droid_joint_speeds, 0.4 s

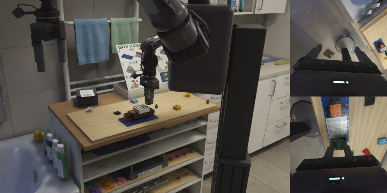R joints 74 94 -103 128 -66 -16 74, 282 -367 106, 0 0 -100, 72 -69 0, 30. L joints 150 32 -135 102 -75 45 147, 470 208 424, 0 0 -100, 0 -100 0, 110. Torso joints 847. Base. Camera 29 937 618, 19 -92 -35, -98 -21 1

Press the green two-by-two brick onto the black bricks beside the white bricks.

[-0.07, -0.05, -0.05, -0.07, 0.12, -0.04, -0.05, 1.00, 0.00, 0.00, 0.00, 0.00, 0.00, 0.00, 0.00, 0.00, 0.000, 0.000, 0.000, 0.000]
